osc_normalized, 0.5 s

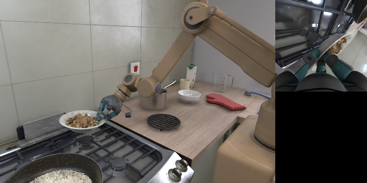R 675 219 90, 24 69 -69, 23 65 73, 0, tips 0 -14 121, 8 4 119, -8 4 119. Camera 11 700 478, 64 -70 -30, -73 -68 2

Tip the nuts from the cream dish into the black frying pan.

[0.000, 0.000, 0.000, 0.000, 0.000, 0.000, 0.70, 0.000, 0.000, 0.000, 0.000, 0.000, 0.000, 0.000, 0.000, 0.000]
